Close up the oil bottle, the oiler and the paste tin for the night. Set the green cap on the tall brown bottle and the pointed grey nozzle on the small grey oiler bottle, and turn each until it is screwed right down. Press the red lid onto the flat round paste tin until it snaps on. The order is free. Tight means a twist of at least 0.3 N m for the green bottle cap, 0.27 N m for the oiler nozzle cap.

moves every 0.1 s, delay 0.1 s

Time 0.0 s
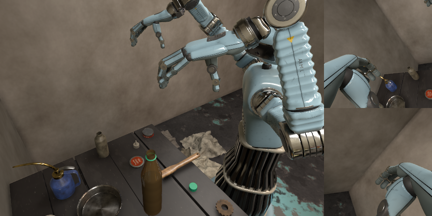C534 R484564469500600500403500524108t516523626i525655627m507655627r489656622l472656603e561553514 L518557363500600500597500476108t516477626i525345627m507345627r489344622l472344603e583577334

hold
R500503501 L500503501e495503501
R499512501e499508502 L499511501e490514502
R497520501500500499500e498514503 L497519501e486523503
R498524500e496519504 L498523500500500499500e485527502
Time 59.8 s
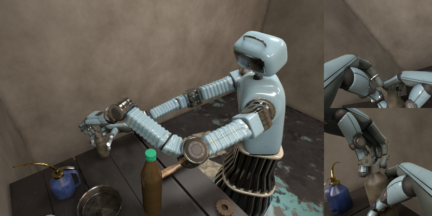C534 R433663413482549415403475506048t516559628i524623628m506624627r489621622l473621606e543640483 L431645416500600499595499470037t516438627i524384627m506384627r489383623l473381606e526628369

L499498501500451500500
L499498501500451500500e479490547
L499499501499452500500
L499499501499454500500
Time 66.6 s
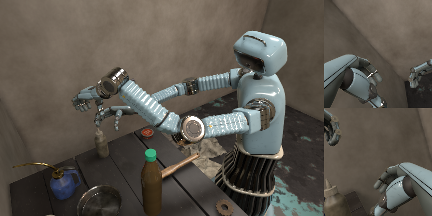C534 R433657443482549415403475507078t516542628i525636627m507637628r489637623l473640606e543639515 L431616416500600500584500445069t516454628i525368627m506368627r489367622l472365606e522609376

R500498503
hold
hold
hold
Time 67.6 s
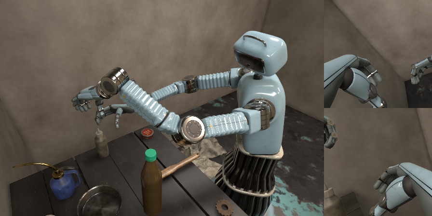C534 R433657445482549415403475507078t516542628i525636627m507637628r489637623l473640606e543638517 L431616416500600500584500445069t516454628i525368627m506368627r489367622l472365606e522609376

done
